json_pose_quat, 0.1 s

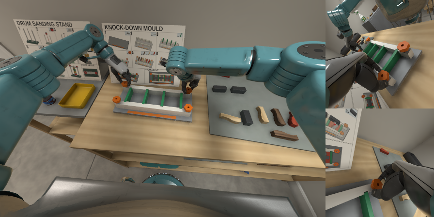R 559 -97 897, 1 0 -100, 58 -82 1, 17, tips 13 24 124, 15 68 125, 7 45 63. L 584 234 898, 0 -1 -100, 36 93 -1, 17, tips 16 -24 124, 15 -68 125, 7 -45 63. Base. Camera 164 5 1291, 57 4 -82, 7 -100 0
{"right": {"position": [0.559, -0.097, 0.897], "rotation": [0.003, 0.953, 0.304, 0.002], "gripper": 0.017, "thumb": [0.013, 0.024, 0.124], "index": [0.015, 0.068, 0.125], "middle": [0.007, 0.045, 0.063]}, "left": {"position": [0.584, 0.234, 0.898], "rotation": [0.001, 0.182, 0.983, -0.006], "gripper": 0.017, "thumb": [0.016, -0.024, 0.124], "index": [0.015, -0.068, 0.125], "middle": [0.007, -0.045, 0.063]}, "base": [0.000, 0.000, 0.000]}

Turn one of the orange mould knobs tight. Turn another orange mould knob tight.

{"right": {"position": [0.559, -0.096, 0.897], "rotation": [0.004, 0.953, 0.303, 0.000], "gripper": 0.002, "thumb": [0.018, 0.043, 0.119], "index": [0.017, 0.052, 0.120], "middle": [0.007, 0.044, 0.063]}, "left": {"position": [0.582, 0.234, 0.898], "rotation": [-0.003, 0.181, 0.983, -0.001], "gripper": 0.002, "thumb": [0.018, -0.043, 0.119], "index": [0.018, -0.050, 0.120], "middle": [0.007, -0.044, 0.062]}}
